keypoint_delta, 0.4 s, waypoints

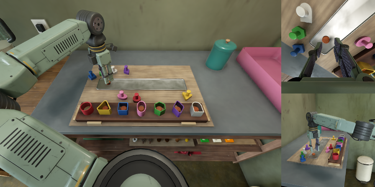R -170 411 454, 0 100 -1, 70 -1 -71, 34. Base. Head 0 50. Camera 1297, 0 76 65, 100 0 0

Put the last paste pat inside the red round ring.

R500512508498500503498501503 B500500500
